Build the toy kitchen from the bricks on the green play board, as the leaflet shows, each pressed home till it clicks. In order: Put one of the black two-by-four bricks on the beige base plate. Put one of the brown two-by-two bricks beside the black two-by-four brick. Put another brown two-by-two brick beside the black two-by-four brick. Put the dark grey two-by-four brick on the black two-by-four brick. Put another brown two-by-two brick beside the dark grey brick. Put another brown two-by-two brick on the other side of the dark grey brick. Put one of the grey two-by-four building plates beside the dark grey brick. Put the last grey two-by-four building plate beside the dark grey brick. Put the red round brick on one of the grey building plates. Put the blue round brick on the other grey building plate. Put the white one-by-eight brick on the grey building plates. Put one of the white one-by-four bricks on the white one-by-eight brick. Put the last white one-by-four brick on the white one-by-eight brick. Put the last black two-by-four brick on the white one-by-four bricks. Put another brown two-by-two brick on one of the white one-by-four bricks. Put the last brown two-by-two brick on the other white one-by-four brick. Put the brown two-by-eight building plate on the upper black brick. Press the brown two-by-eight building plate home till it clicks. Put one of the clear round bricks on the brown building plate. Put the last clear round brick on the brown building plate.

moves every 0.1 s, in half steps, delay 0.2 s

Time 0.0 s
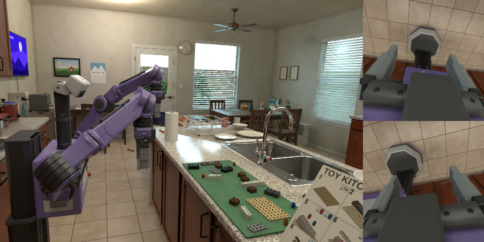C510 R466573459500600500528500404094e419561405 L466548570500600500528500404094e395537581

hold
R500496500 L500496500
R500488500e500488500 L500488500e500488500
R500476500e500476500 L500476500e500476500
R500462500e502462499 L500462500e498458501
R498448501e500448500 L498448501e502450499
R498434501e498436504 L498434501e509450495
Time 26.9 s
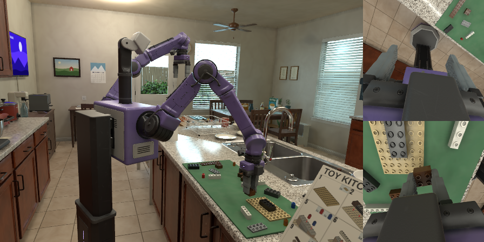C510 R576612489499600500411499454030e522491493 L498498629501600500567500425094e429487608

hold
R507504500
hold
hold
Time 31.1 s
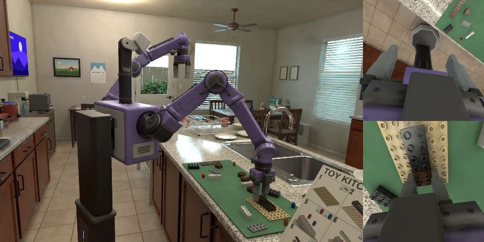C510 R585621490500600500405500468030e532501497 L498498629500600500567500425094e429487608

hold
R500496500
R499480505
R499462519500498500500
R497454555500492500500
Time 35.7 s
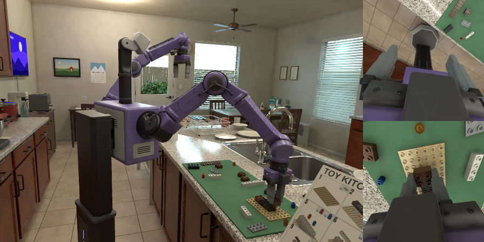C510 R593613468499600500405500468030e532503484 L498498629500600500567500425094e429487608

hold
hold
hold
R498510501
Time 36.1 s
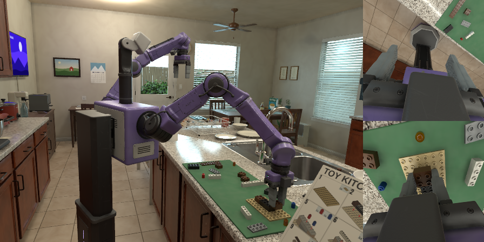C510 R593614467500600500405500469030e533503484 L498499629500600500567500425094e429487608

R499518503
R499528503
R499532503
R499528503
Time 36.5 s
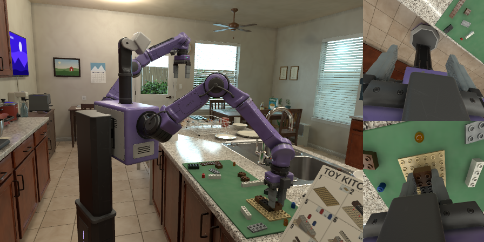C510 R593616467500600500405500469030e533503484 L498499629500600500567500425094e429487608

R499520503
R500514500
R500510500
hold
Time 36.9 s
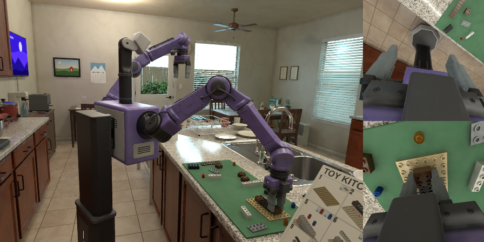C510 R593620468500600500405500469030e535506484 L498499629500600500567500425094e429487608

hold
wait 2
R500508500
R500514500
R500518500
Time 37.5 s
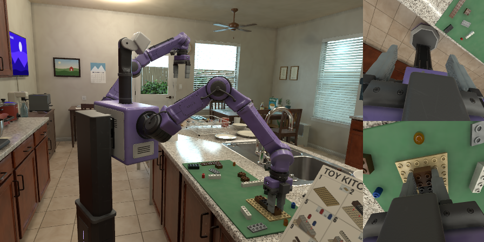C510 R593620468500600500405500469030e535506484 L498498629500600500567500425094e429487608

R500520500
R500518500
hold
R500512500
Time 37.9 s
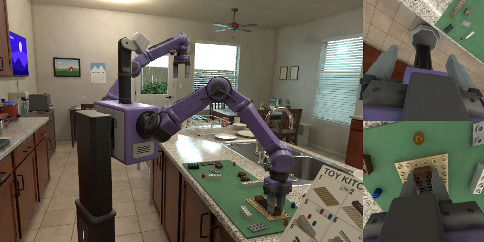C510 R593621468500600500405500469030e536507484 L498498629501600500567499425094e429487608

R500506500
R500504500
hold
hold
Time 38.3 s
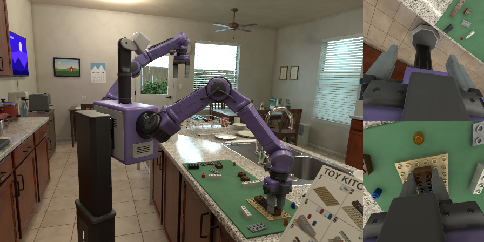C510 R593621468500600500405500469030e536507484 L498498629501600500567499425094e429487608

hold
R502502499
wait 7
R500500500500500500514
hold
R500500500
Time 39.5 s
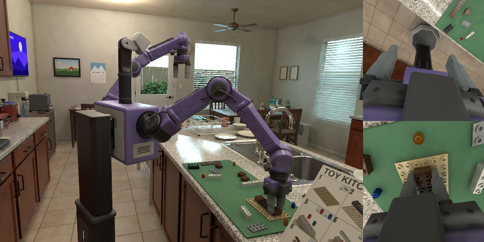C510 R593621468500600500405500469033e536507484 L498498629500600500567500425094e429487608

hold
R499494503
R502474508500496500500
R507456524500490500500
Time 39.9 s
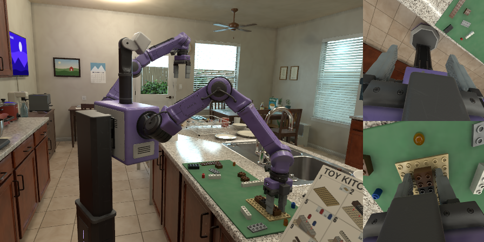C510 R593621468500600500405500469044e535507484 L498499629500600500567500425094e429487608

R520450562500476500500
R532458606500462500500
R541472643500450500500
R546486658498444501500
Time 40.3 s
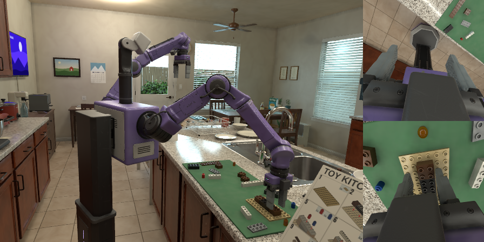C510 R594616470500600500407500465044e534504485 L498498629500600500567500425094e429487608

R547496660500444500500
R543504646500448500500
R534514617503458501500
R523520584503468501500
